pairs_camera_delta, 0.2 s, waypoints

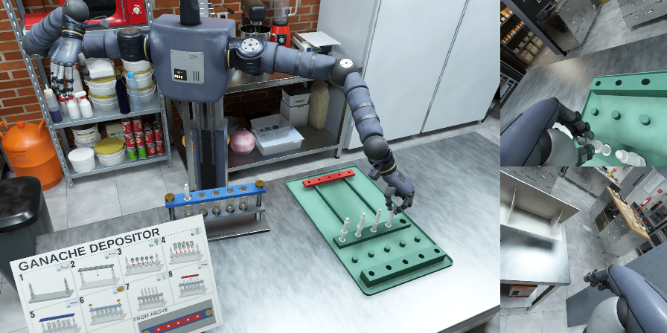R -539 -257 1165, -2 80 60, -18 59 -79, 96, tips 15 -12 123, 21 106 124, 4 106 125, -13 107 122, -28 104 102. L 460 134 1190, -3 80 61, -91 -27 31, 4, tips 15 -37 124, 24 -56 126, 6 -57 125, -10 -40 61, -21 -39 55. Base. Camera 914, 2 -80 -60

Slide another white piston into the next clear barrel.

R: position x=+0 y=+0 z=+0 thumb thumb_x=+0 thumb_y=+0 thumb_z=+0 | L: position x=+0 y=-1 z=-1 grip=-4 thumb thumb_x=+2 thumb_y=-14 thumb_z=-5 index index_x=-1 index_y=+8 index_z=-3 middle middle_x=-1 middle_y=+6 middle_z=-2 ring ring_x=+0 ring_y=-1 ring_z=-3 little little_x=+1 little_y=+0 little_z=-1 | base forward=+0 left=+0 turn_left=+0.0
